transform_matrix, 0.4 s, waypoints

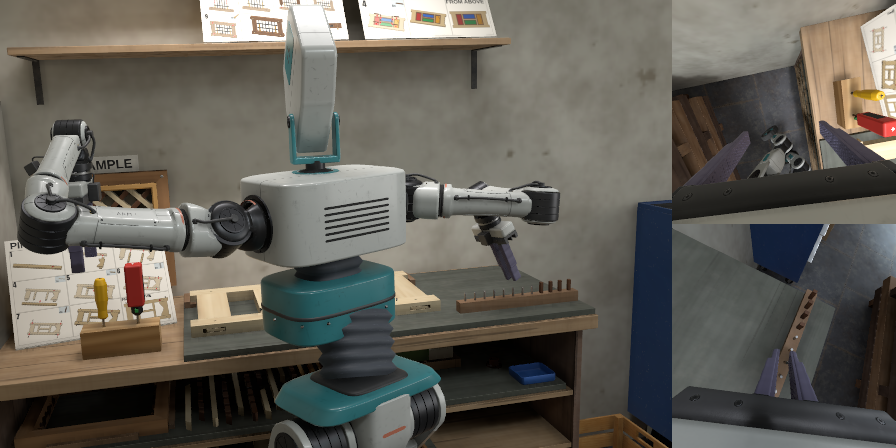R 68 -674 106, -18 -36 -91, -98 19 12, 18. L 330 419 306, 0 0 -100, 88 -47 0, 128. Base. Camera -1072 835 620, 78 -60 -19, -62 -79 -4
right matrix: -0.131 -0.975 -0.179 0.068 -0.913 0.189 -0.362 -0.674 0.387 0.116 -0.915 0.106; gripper: 0.018
left matrix: 0.473 0.881 0.004 0.330 0.881 -0.473 -0.002 0.419 0.000 0.004 -1.000 0.306; gripper: 0.128
base: 0.000 0.000 0.000

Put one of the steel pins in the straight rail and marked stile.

right matrix: -0.395 -0.896 -0.203 0.020 -0.797 0.444 -0.409 -0.717 0.456 0.000 -0.890 0.097
left matrix: 0.473 0.881 0.003 0.330 0.881 -0.473 -0.002 0.419 0.000 0.003 -1.000 0.306
